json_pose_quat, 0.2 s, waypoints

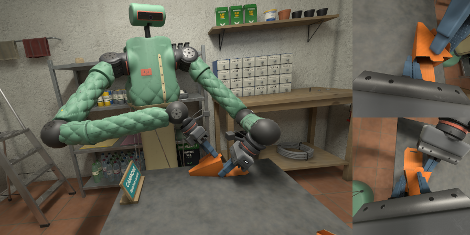R 683 139 830, 24 54 -81, 95 4 31, 31. L 738 151 777, -29 -61 -74, -92 39 5, 1. Camera 1266 -100 1134, -96 18 -23, 21 97 -10
{"right": {"position": [0.683, 0.139, 0.830], "rotation": [0.093, -0.626, -0.716, -0.296], "gripper": 0.031}, "left": {"position": [0.738, 0.151, 0.777], "rotation": [0.311, 0.524, -0.772, 0.182], "gripper": 0.001}}

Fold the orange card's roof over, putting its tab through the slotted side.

{"right": {"position": [0.683, 0.140, 0.830], "rotation": [0.093, -0.625, -0.716, -0.297]}, "left": {"rotation": [0.312, 0.524, -0.772, 0.182], "gripper": 0.000}}
